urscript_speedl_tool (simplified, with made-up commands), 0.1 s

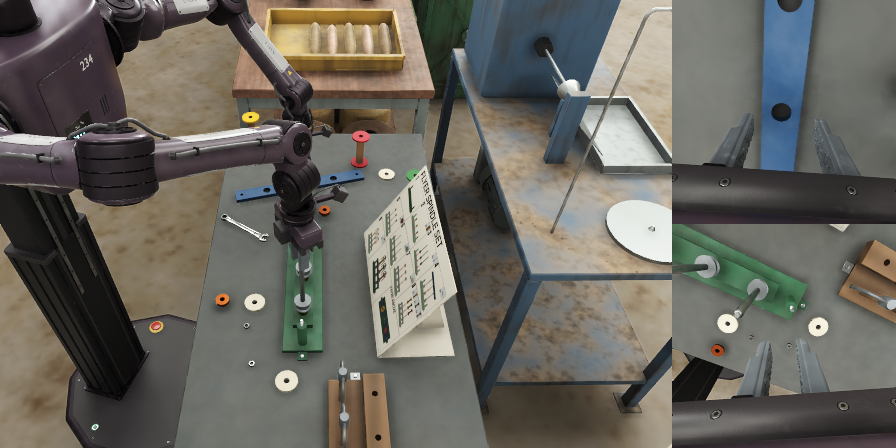R -58 838 717, 0 100 -1, 52 -1 -86, 23. L -90 1079 1248, 0 100 0, 27 0 -96, 56. Base. Camera 1124, 1 72 70, 100 -2 0

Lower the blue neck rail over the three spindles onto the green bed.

right: speedl(in_tool([-0.004, 0.002, -0.001, 0.00, 0.00, 0.00]), a=5)
right: rq_move(202)
left: speedl(in_tool([0.006, -0.003, 0.002, 0.00, 0.00, 0.00]), a=5)
left: rq_move(126)
set_base([0.000, 0.000, 0.00])
